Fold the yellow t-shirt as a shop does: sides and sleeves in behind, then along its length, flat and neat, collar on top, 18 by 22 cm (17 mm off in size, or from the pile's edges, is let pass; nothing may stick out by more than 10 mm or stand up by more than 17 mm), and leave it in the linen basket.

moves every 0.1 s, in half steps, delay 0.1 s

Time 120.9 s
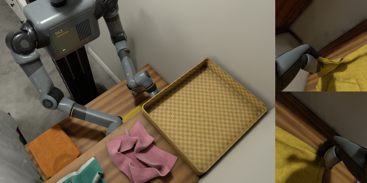C560 R498805321498600502564503423004t518541620i525559622m506563623r486562621e402740375 L540781380525594477430534563000t516453620i524442625m506443624r487449621e477752489

Ri499485494m500491497r500498500
R501500498498500499500t504523488i499484494r500497500
Rm500493497
R501502498498500499500t504523488i499482493m500492497r500497500
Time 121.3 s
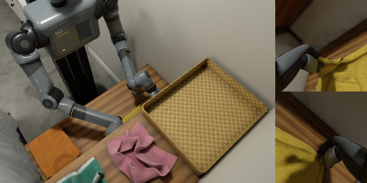C560 R498805321499600501564501423000t517544619i525559623m506560623r486559621e402740376 L540781380525594477430534563000t516453620i524442625m506443624r487449621e477752489

Rt504524487i498481492m500491497r500497500
R501500498498500499500
R501502498498500496500t505525487i498481492m500491497
R501502498i498480492m500490496r500499500
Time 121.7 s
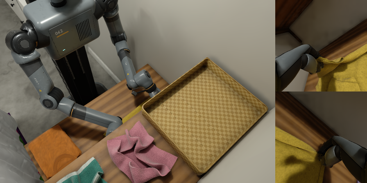C560 R499805321501600499564499423000t517545619i525558623m506559623r487556621e402741376 L540781380525594477430534563000t516453620i524442625m506443624r487449621e477752489

R500500497497500498500t505526486r500498500
Ri498479491m500489496
R500502500t505527485r500498500
Ri498479491
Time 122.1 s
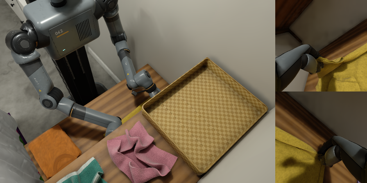C560 R499805320502600498564497423000t516544620i524558624m506558624r487553621e401741376 L540781380525594477430534563000t516453620i524442625m506443624r487449621e477752489

Rm500489495r500499500
Rt505528484i498479490
Ri498478490r500499500
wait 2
R499500502m500488495 L498500503498500499500
R497496500498500499500 L495502506
R496492502495500496500 L491504509
R495488504495500496500t506529484 L490504510500502497500
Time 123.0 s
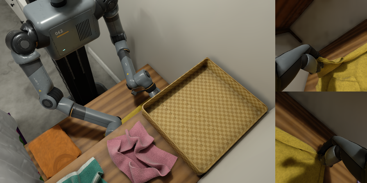C560 R499805321502600498564497423000t516544620i524557624m506558624r487553621e401741376 L540781380525594477430535563000t516453620i524442625m506443624r487449621e477752490

R495488504495500496500r500499500 L489506512
R494488505494500495500 L488508513497502498500
R493488507493500493500i498478490 L487510515
R493488507491500491500 L487510515497502498500
